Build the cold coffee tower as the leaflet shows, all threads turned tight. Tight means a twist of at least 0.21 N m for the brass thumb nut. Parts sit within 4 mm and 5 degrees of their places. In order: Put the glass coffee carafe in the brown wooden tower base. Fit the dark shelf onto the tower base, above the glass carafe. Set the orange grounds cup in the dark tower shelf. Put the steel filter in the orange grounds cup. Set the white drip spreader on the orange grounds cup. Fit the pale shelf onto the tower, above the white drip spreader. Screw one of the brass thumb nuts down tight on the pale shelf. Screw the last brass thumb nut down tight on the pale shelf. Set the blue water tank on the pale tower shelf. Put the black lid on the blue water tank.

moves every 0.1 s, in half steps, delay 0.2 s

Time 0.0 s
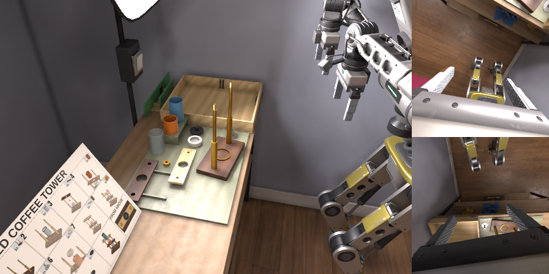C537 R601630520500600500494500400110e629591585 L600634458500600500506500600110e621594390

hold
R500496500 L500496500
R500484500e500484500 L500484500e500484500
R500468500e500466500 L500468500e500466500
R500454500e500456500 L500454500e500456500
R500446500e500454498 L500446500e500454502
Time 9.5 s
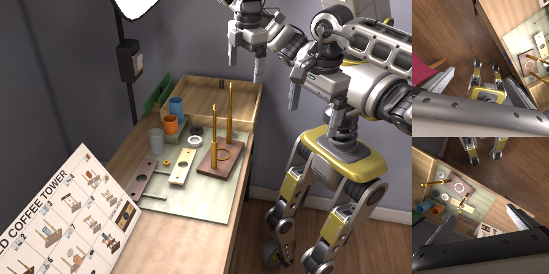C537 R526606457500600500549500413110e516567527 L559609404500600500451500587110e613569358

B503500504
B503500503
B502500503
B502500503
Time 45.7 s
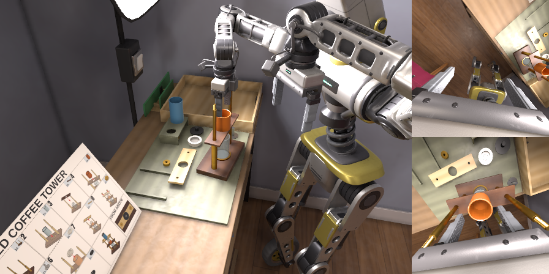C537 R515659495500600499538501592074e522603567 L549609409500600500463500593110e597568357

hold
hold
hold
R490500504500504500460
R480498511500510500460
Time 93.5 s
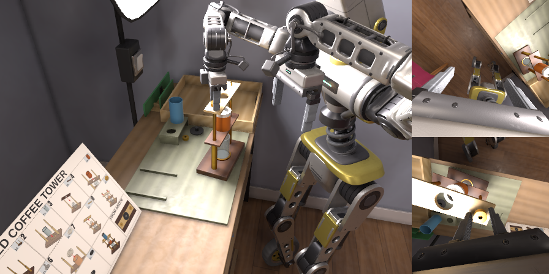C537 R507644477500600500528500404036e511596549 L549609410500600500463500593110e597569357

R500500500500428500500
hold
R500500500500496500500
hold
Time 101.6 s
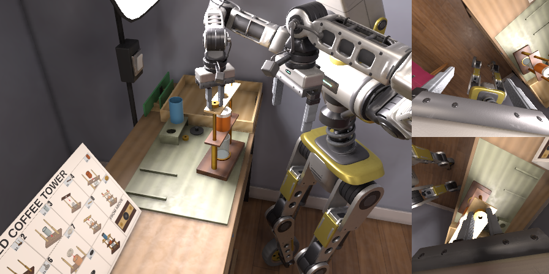C537 R507644477500600500403500475027e512591549 L549609409500600500463500593110e597569357

R500500500500620500500
R500500500500622500500e508478499
R502500500502622500500
R502500500502622500500
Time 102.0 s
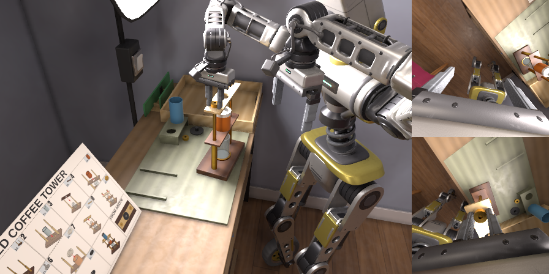C537 R507644477500600499427500568027e514587549 L549609410500600500463500593110e597569357

R502500500500620500500
R502500500502620500500
R502500500502622500500e508480497
R502500500500622500500
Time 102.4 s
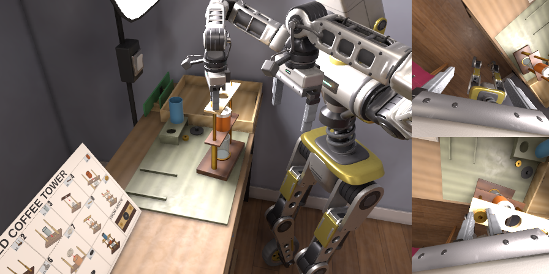C537 R507644477500600499508501600027e515584549 L549609410500600500463500593110e597569357

R502500500500620500500
R502500500502620500500e507478495
R502500500502614500500
R502500500500572500500
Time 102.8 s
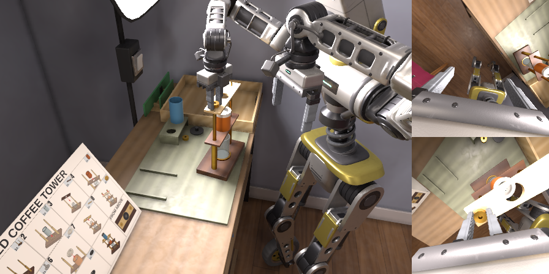C537 R507644477500600500582500557026e517580548 L549609410500600500463500593110e597569357

R502500500500526500500
R502500500500504500500
hold
R500500500500498500510
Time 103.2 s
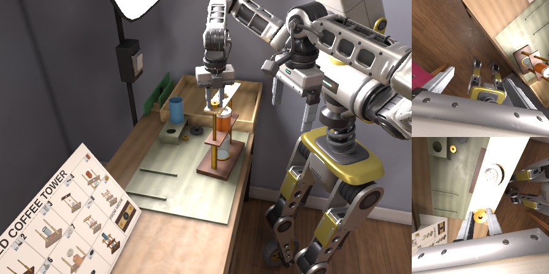C537 R507644477500600500599500516026e517579548 L549609410500600500463500593110e597569357

R500500500500484500500
R500500500500464500500
R500500500500430500500
R500500500500398500500e494512503
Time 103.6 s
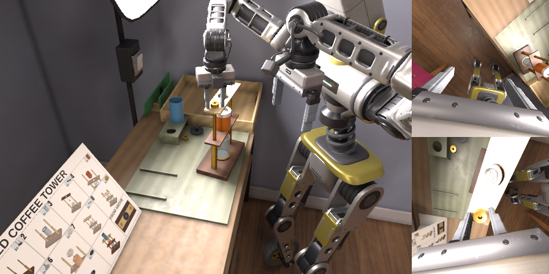C537 R507644477500600500597500524036e517579548 L549609409500600500463500593110e597569357

R500500500500382500500
R500500500500380500500
R500500500500380500500
R500500500500378500500e494514501
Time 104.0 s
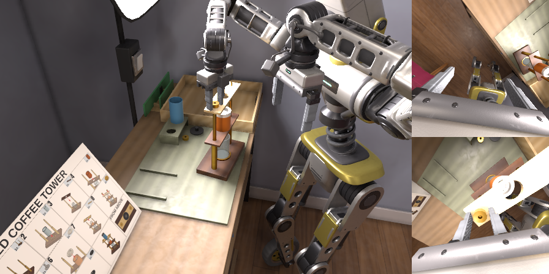C537 R507644477500600500555500583036e515583548 L549609410500600500463500593110e597569357

R500500500500378500500
R500500500500378498500
R500502500500380498500e494516501
R498500500500380500500
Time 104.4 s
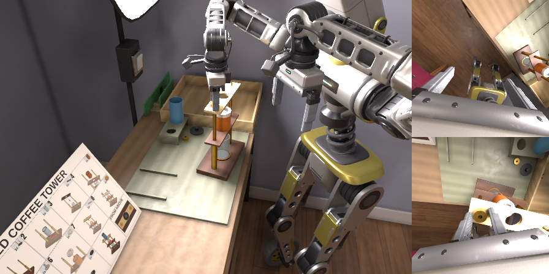C537 R507644477500600500469500595036e514587549 L549609409500600500463500593110e597569357

R500500500500378500500
R500500500500378500500e496512501
R500500500498380500500
R500500500500380500500
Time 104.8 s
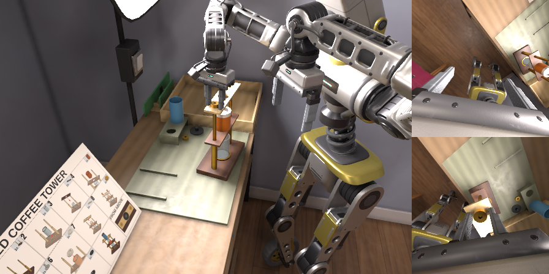C537 R507644477500600500407500536036e513590549 L549609410500600500463500593110e597569357

R500500500500378500500
R500500498500378498500e496512499
R500500500500380498500
R500500500500380500500e498508500
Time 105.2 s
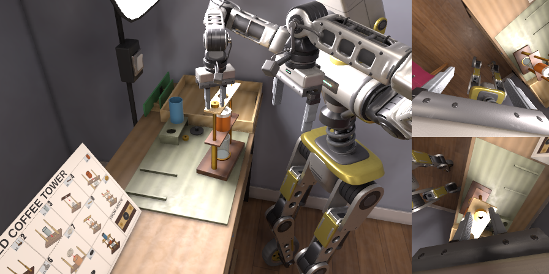C537 R507644477500600500414499450036e512593549 L549609409500600500463500593110e597569357

R500500500500378500500
R500500500500378500500
R500500500500380500500e496512501
R500500500500380500500
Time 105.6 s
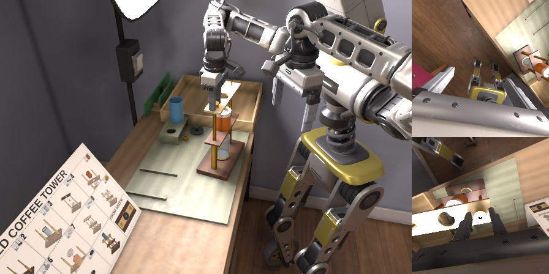C537 R507644477500600500485500401036e511596549 L549609410500600500463500593110e597569357

R500500500500378500500
R500502500500386500500e498508498
R500500500500428500500
hold
